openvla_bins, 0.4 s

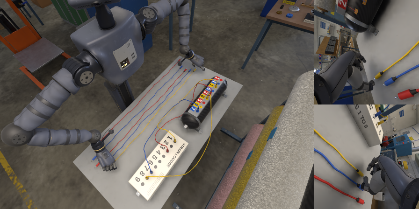R -283 365 924, -18 77 61, 77 50 -39, 10, tips 17 29 106, 18 65 108, 6 43 74, -10 40 66, -21 39 59. L 334 -294 1257, 35 19 92, -77 -50 39, 45, tips 15 -6 120, 15 -88 121, 6 -44 74, -10 -41 66, -21 -39 59. Base. Camera 978, -8 -52 -85

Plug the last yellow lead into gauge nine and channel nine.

128 128 128 128 128 128 27 128 128 128 128 128 128 128 128 128 128 128 128 128 128 128 123 136 132 128 127 126 119 128 128 128 128 128 128 128 128 128 128 128 128 128 128 128 128 128 128
